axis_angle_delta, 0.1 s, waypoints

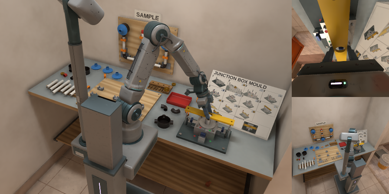R 369 -343 992, 0 -43 -90, 100 1 -1, 44. Base. Camera -770 -467 1868, 74 33 -58, 43 -90 4

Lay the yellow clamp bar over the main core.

position: 0.0 0.0 -1.0; rotation: -0.22 -0.87 0.44 0.8; gripper: 3.4
base: 0.0 0.0 0.0
